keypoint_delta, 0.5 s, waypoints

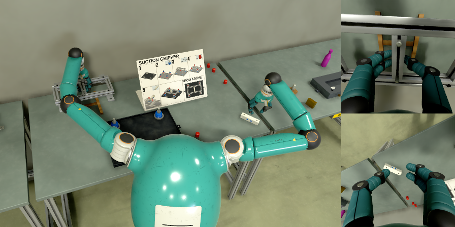R 511 1041 1059, -1 99 14, -100 -1 0, 35, tips 0 -27 146, 12 25 146, -12 26 147. L -432 1109 1243, 0 100 1, -93 0 -38, 18, tips 0 18 145, 12 -18 146, -12 -18 146. Base. Camera 1242, 4 72 70, 100 -6 0

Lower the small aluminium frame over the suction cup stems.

R500500500t500501500i500501500m500500500 L501491500512499505486499494t500469483i500526488m500526488 B500500500
